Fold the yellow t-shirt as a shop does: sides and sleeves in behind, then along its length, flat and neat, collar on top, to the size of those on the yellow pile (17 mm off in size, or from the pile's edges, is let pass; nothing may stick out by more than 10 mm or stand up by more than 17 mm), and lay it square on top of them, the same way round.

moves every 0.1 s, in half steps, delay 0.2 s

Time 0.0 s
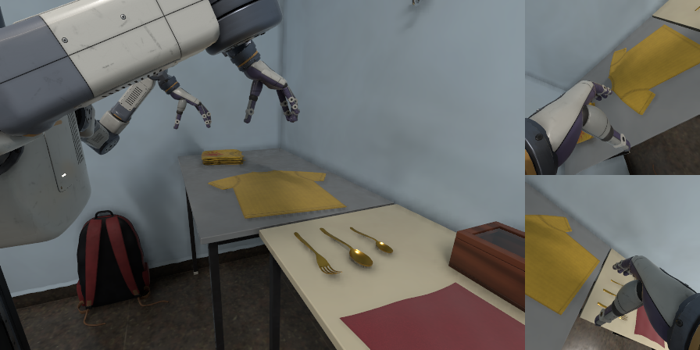C518 R506523422500600500595500533096t515488623i521606624m504606625r487607622l472604602e492481331 L437537498500600500405500468096t515512623i521394624m504394625r487393622l472396602e355546486

hold
B500500504
B500500515
B500500529
B500500543
B500500554
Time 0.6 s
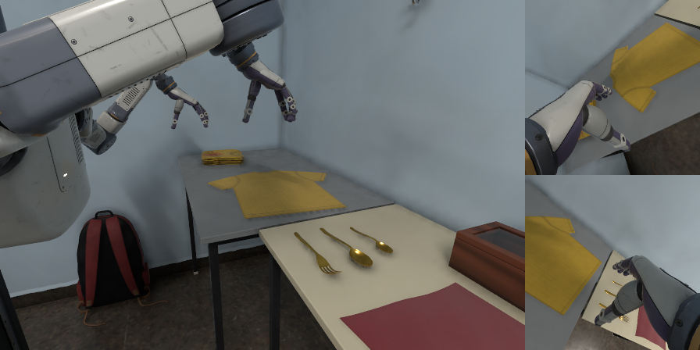C518 R504523426500600500594500535096t515488623i521606624m504606625r487607622l472604602e493481333 L432537500500600501406500465096t515512623i521394624m504394625r487393622l472396602e353546486

B500500563
B500500569
B500500572
B500500569
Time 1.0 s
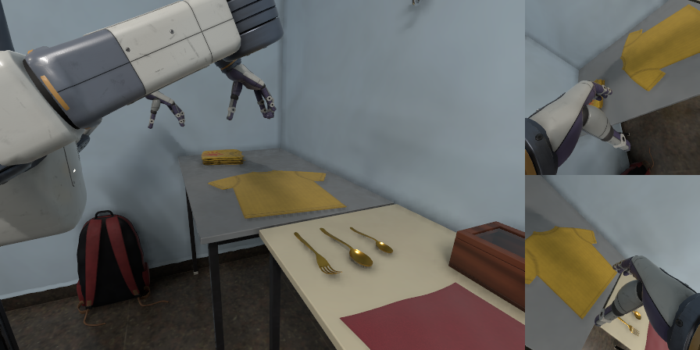C518 R487523449500600500584500554096t515488623i521606624m504606625r487607622l472604602e494481357 L401537506500600500415500447096t515512623i521394624m504394625r487393622l472396602e325546476

B500500567
B500500561
B500500550
B500500538
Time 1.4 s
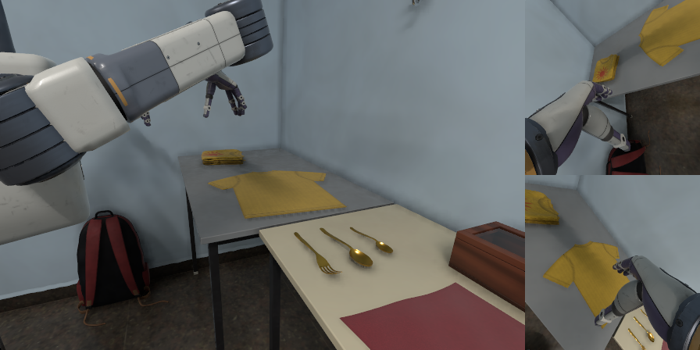C518 R467523466500600500573500568096t515488623i521606624m504606625r487607622l472604602e492481374 L373537507500600500427501432096t515512623i521394624m504394625r487393622l472396602e306546465

B500500524
B500500511
hold
hold
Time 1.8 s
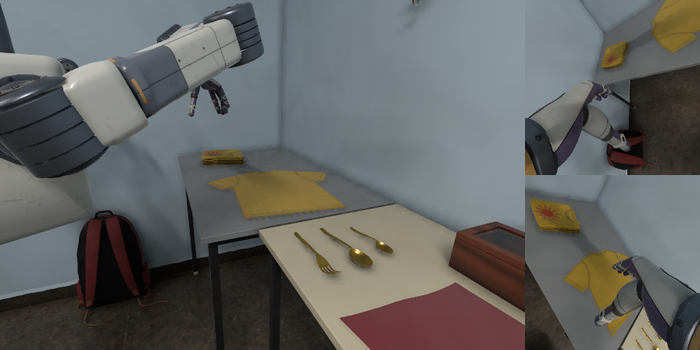C518 R455523474500600500566500575096t515488623i521606624m504606625r487607622l472604602e488481388 L357537505500600500434501425096t515512623i521394624m504394625r487393622l472396602e293546454

hold
hold
hold
Le509510504
Le520520510
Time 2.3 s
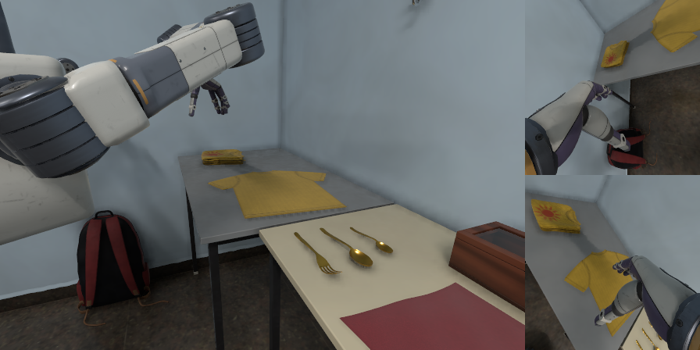C518 R455523474500600500566500575096t515488623i521606624m504606625r487607622l472604602e489481388 L357537505500600500434500425096t515512623i521394624m504394625r487393622l472396602e293546454

Le528526513
Le529526515
Le531526516
R504502495t500509501i500491501m500491500r500491500l500493504 L508502499t500491501i500509501m500509500r500510500l500507504
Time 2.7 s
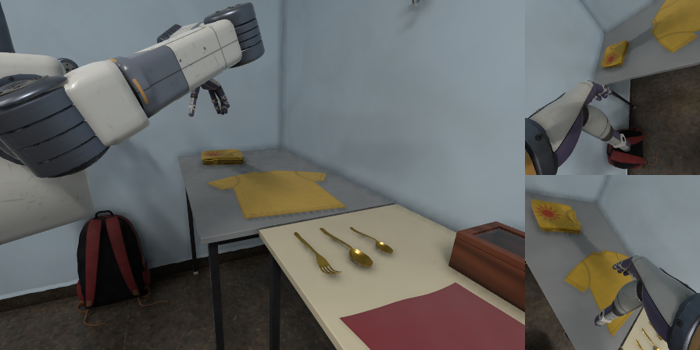C518 R455523474500600500566500575096t515488623i521606624m504606625r487607622l472604602e489481388 L357537505500600500434500425096t515512623i521394624m504394625r487393622l472396602e298551457

R515510484500504500500t500512501i500488501m500488500r500488500l500491505 L531506499t500489501i500512501m500512500r500512500l500509505
R523518473500508500500t500512501i500486501m500488500r500488500l500491504 L552508497t500487501i500514501m500512500r500512500l501509504
R530522467500508500500t500512500i500489500m500488500r500488500l501490504 L566510495t500488500i500511500m500512500r500512500l501510504
R534524465500508500500t500512500i500489500m500488500r500488500l501492503 L572512494500502500500t500488500i500512500m500512500r500512500l500508503
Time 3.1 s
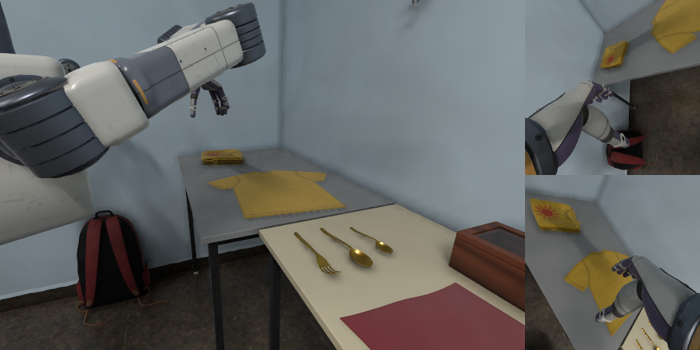C518 R457524471500600500567500574084t515498624i521595626m504597625r488597622l472597606e491482385 L361538505500600500434500425084t515503624i521405625m504403625r487403622l472403606e300551459

R533528463500510500500t500512500i500489500m500488500r500488500l500483502 L578514496t500488500i500511500m500512500r500512500l500515502
R533530460500512500500t500512500i500489500m500488500r500488500l500487501 L581516496t500488500i500511500m500512500r500512500l500513501
R535530461500512500500t500511500i500488500m500488500r500488500l500491499 L582518494t500494500i500502500m500507500r500507500l500506499
R536532462500512500500t500510500i500495500m500490500r500493500l500494499 L582518494500502497500t500493499i500504499m500502499r500506500l500503499e527468533
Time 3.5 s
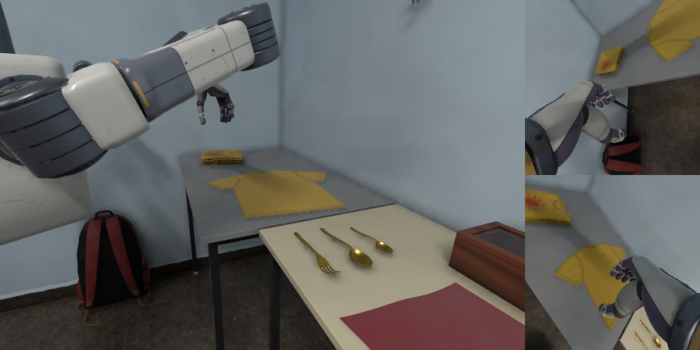C518 R464530464500600500572500569056t515511624i521582626m504583625r488583622l473582610e498484379 L377540504499600500433500426056t515489624i521419626m504417625r488417622l473417610e300540464

R536534459500512500500t500502500i500494500m500495500r500495500l500497500 L584522496t500498500i500504500m500504500r500504500l500502500e555506539
R535536461497512500500t500502500m500497500r500497500l500497500 L586524495t500497500r500503500l500503500
R535540461497512500500t500501500 L589526495500502500500t500494500i500503500m500502500
R536542459500514500500t501511498i500494499m500496499 L590528493t501481496i500509498m500505499
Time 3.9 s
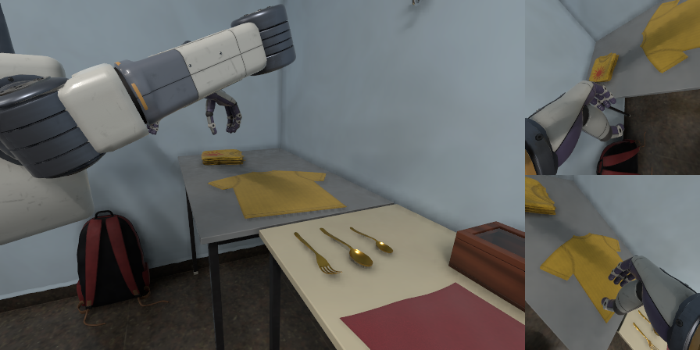C518 R472537455500600501578500562037t515520625i521572626m504572625r488573622l473574609e505486373 L395545503500600500433500426043t515482624i521425625m504424625r488425622l473423609e310540472

R535542461500514500500t500504499i500498499m500498499 L586530492501502498500t500496500i500503500m500502500
R533544463500514500500t500501500i500501500m500501500 L584532491t500505500i500499500m500501500
R531544466500516500500t499496501m500502501 L580534493t499510502
R530544467500516500500 L578536494500502500500m500499500
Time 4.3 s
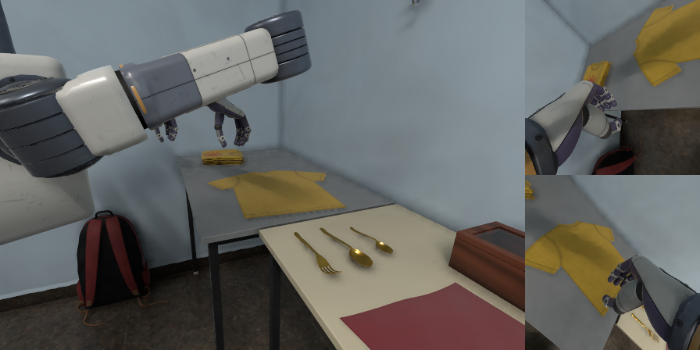C518 R479546447500600500584500554027t516527623i521568625m504569625r488571622l473573609e510491367 L414551501500600500432500427027t516471623i521431625m504428625r488426622l472424609e329548478

R529548469500514500500 L573538493
R525548471500514500500 L570538493t500501500
R523548473500516500500 L566540492501502498500
R521548476500516500500 L562540494
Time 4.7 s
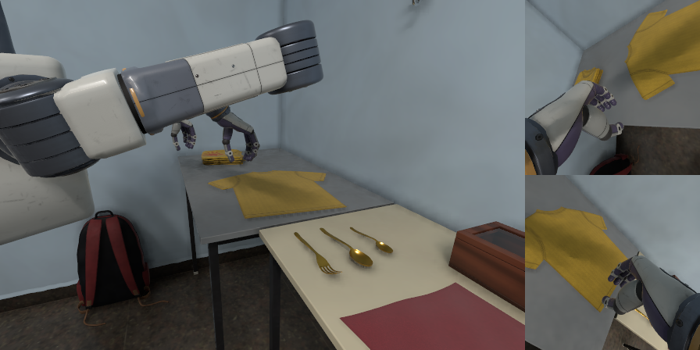C518 R486556440500600500590500544033t515523624i521570626m504571626r488571622l473573609e514496362 L430559500500600500431500428037t515480624i521427625m504427625r488426622l472424609e343553479

R518548479498514499500 L556540495500502500500
R515546484500514500500 L552540494
R514546485500514500500 L548540493
R511544486500514500500 L543542493e533526483
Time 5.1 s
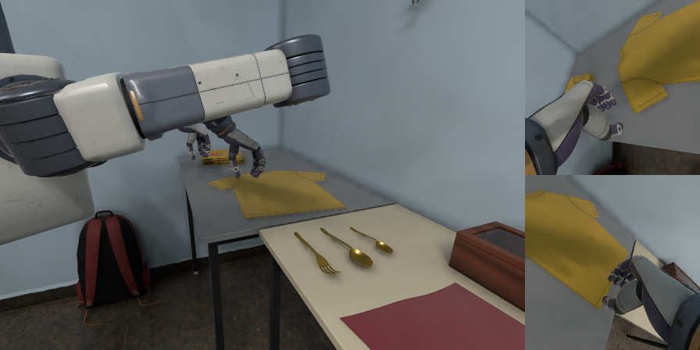C518 R490565435500600500594500535033t515523624i521570626m504571626r488571622l473573609e515500361 L442566499500600500430500429038t515480624i521427625m504427625r488426622l472424609e351556477

R508542489500512500500 L538540493501502498500e529526482
R509542492500510500500 L535540494
R506542495 L529540495
R504538495 L526536495500500500500
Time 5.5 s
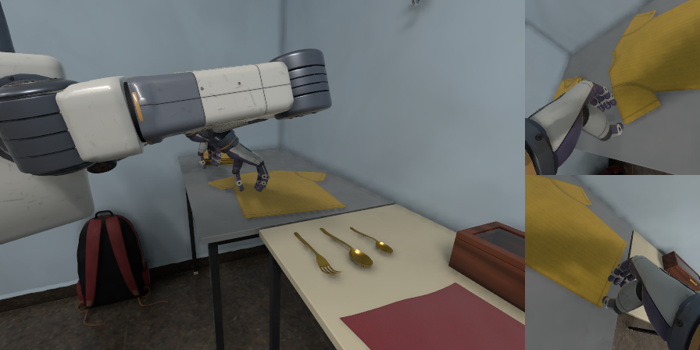C518 R492575432500600500597500525033t515523624i521570626m504571626r488571622l473573609e516505361 L452575498500600500429500429038t515480624i521427625m504427625r488426622l472424609e359561474

R504534495 L521534496
R502532497 L518532496
R501530498 L515530496
R500524500 L512524497
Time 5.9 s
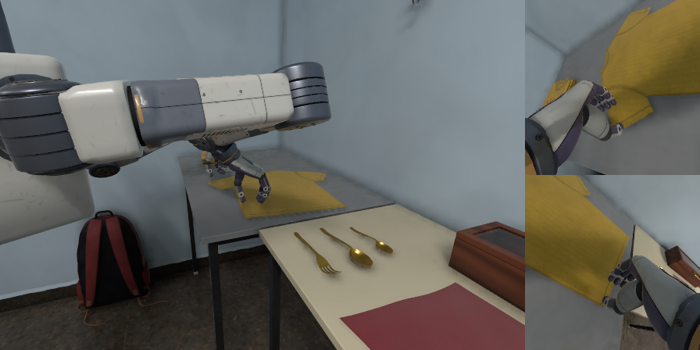C518 R493584431500600500597500523033t515523624i521570626m504571626r488571622l473573609e516510362 L458584496500600500429500429038t515480624i521427625m504427625r488426622l472424609e363565472

R500514500 L507514498
hold
hold
hold
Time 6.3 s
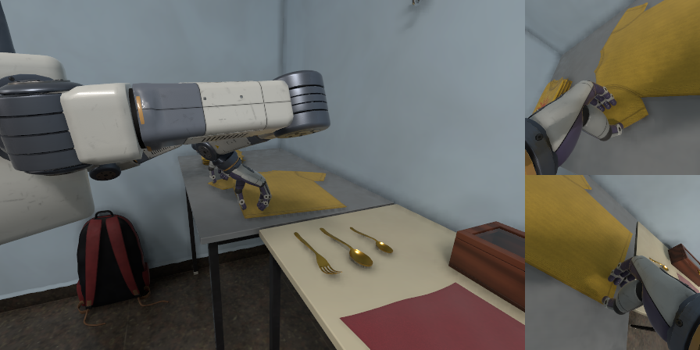C518 R493588431500600500597500523033t515523624i521570626m504571626r488571622l473573609e516512362 L460588496500600500429500429038t515480624i521427625m504427625r488426622l472424609e364566470

R500502500 L500504500
R500506500 L502508501
R500510500 L502510501
R500512500 L500510500
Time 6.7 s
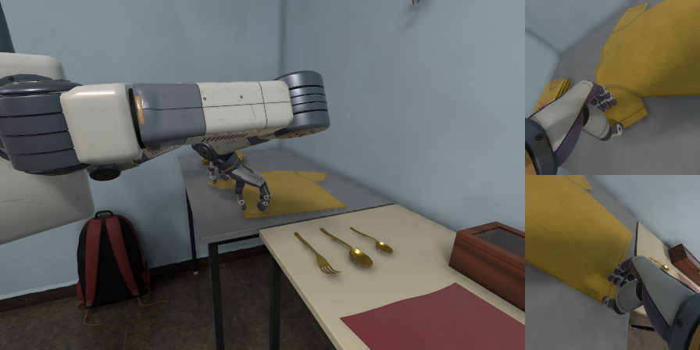C518 R493589431500600500597500523033t515523624i521570626m504571626r488571622l473573609e516513362 L460589496500600500429500429038t515480624i521427625m504427625r488426622l472424609e364566470

R500512500 L500512500
R500510500 L499512502
R500510500 L500510500
R500508500 L500508500
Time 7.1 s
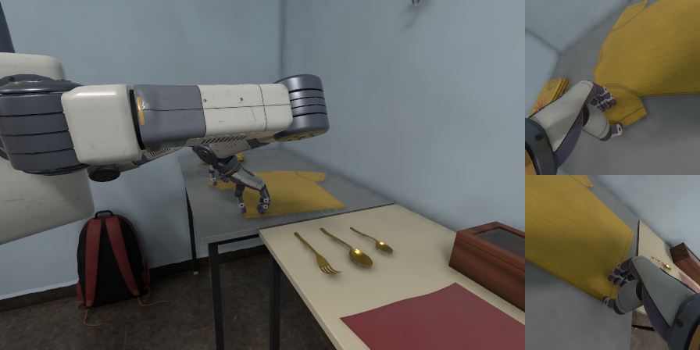C518 R493591431500600500597500523033t515523624i521570626m504571626r488571622l473573609e516514363 L460591496500600500429500430038t515480624i521427625m504427625r488426622l472424609e364567470

R500506500 L500508500
hold
Li500499501m500499501
hold
Rt500505500i500495500m500494500r500495500l500495500 Lt500495500i500504500m500504500r500505500l500505500
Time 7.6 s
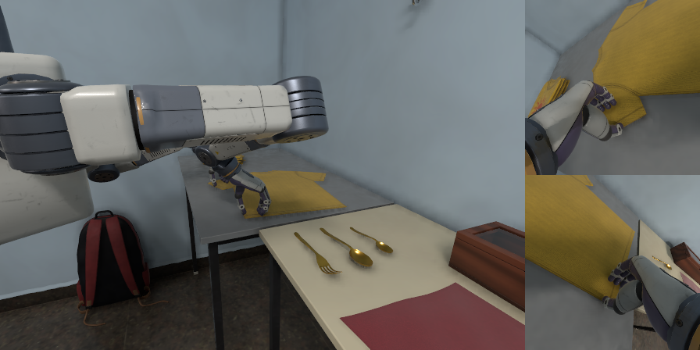C518 R493592431500600500597499523033t515523624i521570625m504571625r488571622l473573609e516515363 L460591496500600500429500430038t515480624i521427626m504427625r488426622l472424609e363567470

L499506502i500505500m500505500
Rt500505500i500494500r500495500l500495500 L499504502i500506500m500505500r500505500l500505500
Rt500505500i500494500m500495500r500495500l500495500 Lt500496500i500505500m500505500r500505500l500505500
Rt500504500i500495500m500495500r500495500l500495500 L500504500t500496500i500506500m500505500r500505500l500505500
Rt500504500i500494500m500495500r500495500l500495500 Li500506500m500505500r500505500l500505500
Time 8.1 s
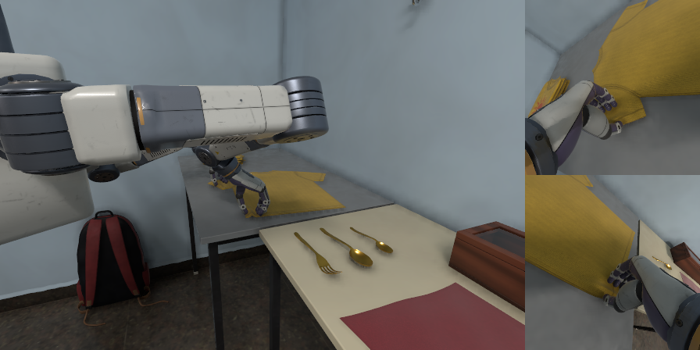C518 R493592431500600500597499523021t515529624i521564626m504565625r488565622l472567609e516515363 L460591496500600500429500430028t515476624i521433626m504432625r488432622l472430609e363567470

Rt500504500i500494500m500495500r500495500l500495500 Lt500496500i500506500m500505500r500505500l500505500
Rt500505500i500494500m500495500r500495500l500495500 Lt500496500i500506500m500505500r500505500l500505500
Rt500505500i500494500m500495500r500495500l500495500 Lt500496500i500506500m500505500r500505500l500505500
Rt500505500i500494500m500495500r500494500l500495500 Lt500496500i500506500m500505500r500505500l500505500
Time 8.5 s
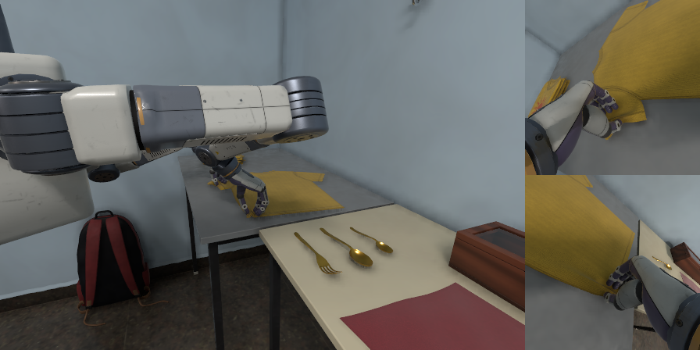C518 R493592431500600500597499523009t515534625i521557626m504558625r488559622l472561609e516515363 L460591496500600500429500429017t515471624i521439626m504439625r488438622l472437609e363567470

Rt500505500i500494500m500495500r500494500l500495500 Lt500496500i500506499m500505500r500505500l500505500
R500504500t500505500i500493499m500495500r500494500l500495500 Lt500495500i500507499m500505500r500505500l500505500
Rt500506499i500493498m500494499r500494500l500495500 Lt500495500i500506499m500505500r500506500l500505500
Rt500508499m500494499r500495500l500494500 Lt500495500i500505500m500505500r500506500l500505500
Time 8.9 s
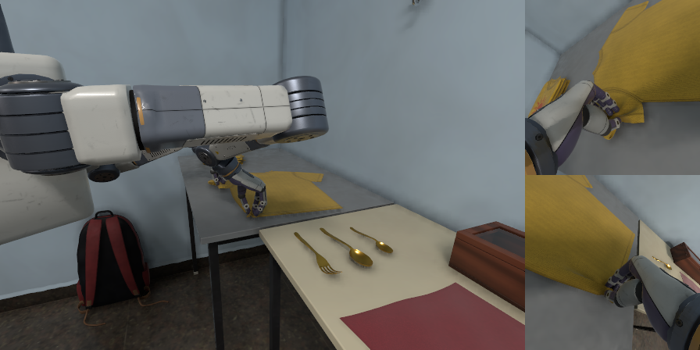C518 R493592431500600501597500523002t515537625i521553626m504553626r488553622l472555609e516514363 L460591496500600500429500429008t515468624i521445626m504444625r488444622l472442609e363567470

Rt500510497i499494498m500498499 Lt500494500i500505499m500505500r500506500l501505500
Rt502521493i498489496m500496498 Lt500493500i500505499m500505500r500505500l501505500
Rt503532486i498483492m501493496 Lt500495499i500503499
Rt504534484i498481491m501492495 Lt501484495i499508497m500504498
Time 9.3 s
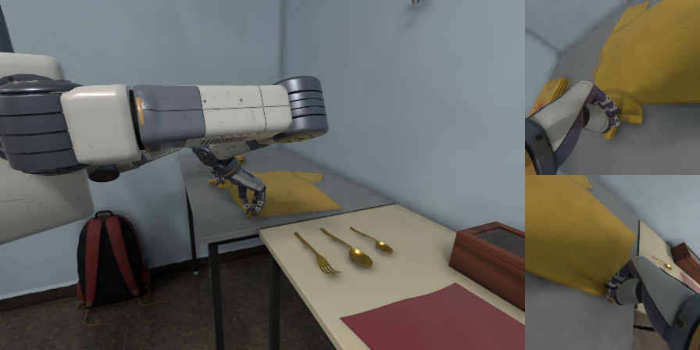C518 R493592431500600500597500523000t515538626i521551626m504550626r487547622l472549609e516514363 L460591496500600500429500429001t515466626i521449626m504449626r487451622l472449609e364567470

Lt503473489i498515494m501507496
Lt504465484i497519491m501509495
hold
hold
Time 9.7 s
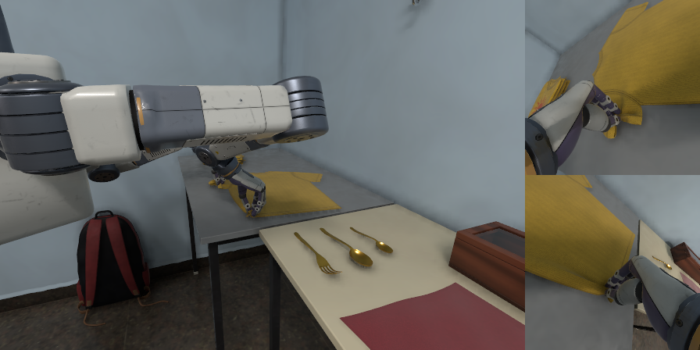C518 R493592431500600500597500523000t515539625i522551626m504551625r488547622l472549609e516515363 L460591496500600500429500430000t514464625i522451625m504450626r487453622l473451609e364567470

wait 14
R498500499 L497502500
R496494499 L496498499
R494490498 L491492498
R492486497 L490486497
R492484497 L490484497
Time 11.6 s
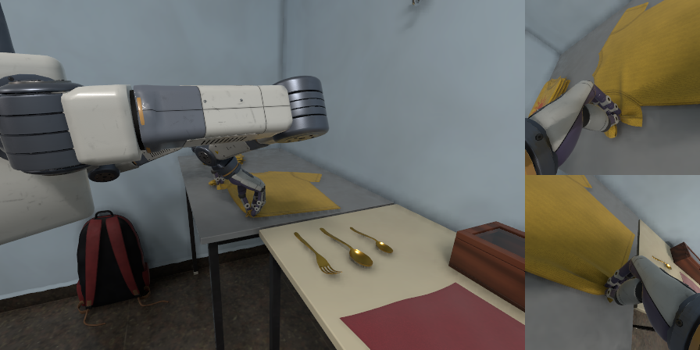C518 R493591431500600500597500523000t515540625i522551626m504551625r488547622l472549609e516514363 L460591496500600500429500429000t514462625i522451625m505450626r487453622l473451609e363567470

R494484498 L492484497
R494488498 L494486498
R494490498 L494488498
R496494499
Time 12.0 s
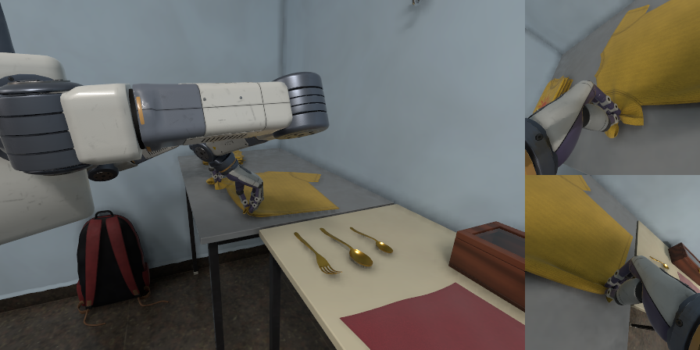C518 R491588430500600500597500523000t515540625i522551626m504550625r488547622l472549609e516512363 L458587495500600500429500429000t514461625i522452625m505449626r487453622l473451609e362566471

hold
hold
hold
hold
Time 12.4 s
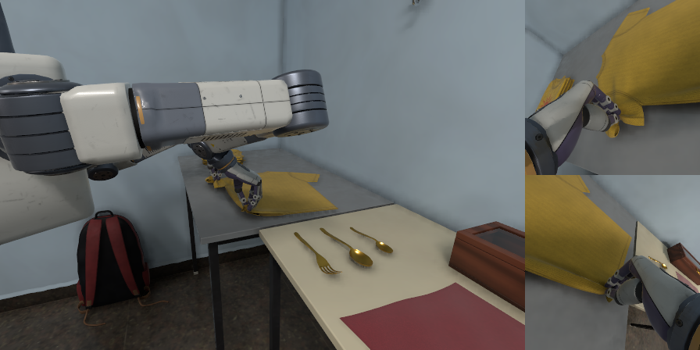C518 R491587430500600500597500523000t515540625i522551626m504550625r488547622l472549609e516512363 L457586495500600500429500429000t514461625i522452625m505449626r487453622l473451609e361566471

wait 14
R494500498 L492500497
R488500493 L485500494500498500500
R483500492500498500500 L479500492
R482500491 L477500490
R480500490500498500500 L477500487500498500500
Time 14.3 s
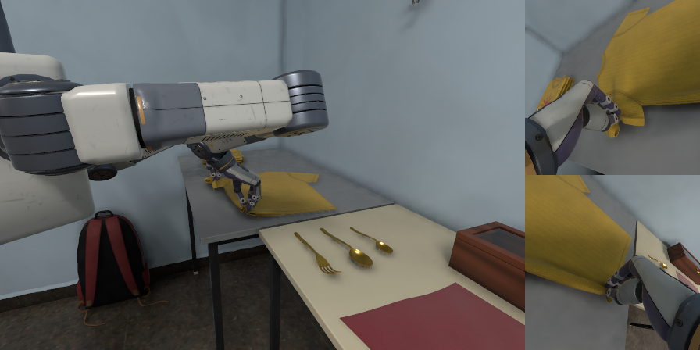C518 R489587429500600500597500523000t515540625i522551626m504550625r488547622l472549609e516512363 L456586494500600500429500429000t514461625i522452625m505449626r487453622l473451609e360567471

R478500489 L474500488
R477500487500498500500 L471500488500498500500
R477500487500496500500 L470500487500498500500
R475500486 L468500486499496502500
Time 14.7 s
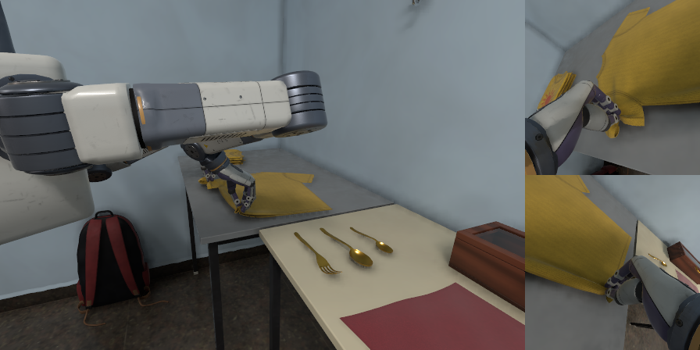C518 R485587427500600500597500525000t515540625i522551626m504550625r488547622l472549609e515512364 L450586492500600500430500428000t514461625i522452625m505449626r487453622l473451609e354568470

R474502488 L468500486
R474502488499498502500 L466502485500498500500
R472500487498496499500 L466500485500498500500e464496501
R472500487 L466500485
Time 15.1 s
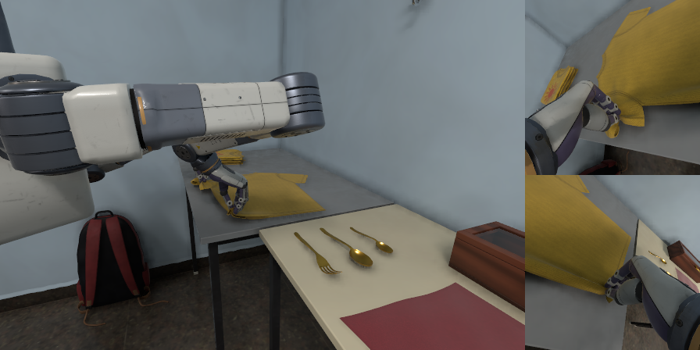C518 R479587424500600500596500527000t515540625i522551626m504550625r488547622l472549609e514513366 L443587488500600500432500427000t514461625i522452625m505449626r487453622l473451609e347568469

R472500487500496500500 L466500485500496500500
R475500486 L465500486
R474500485 L466500485
R474500488500498500500 L468500486499498502500
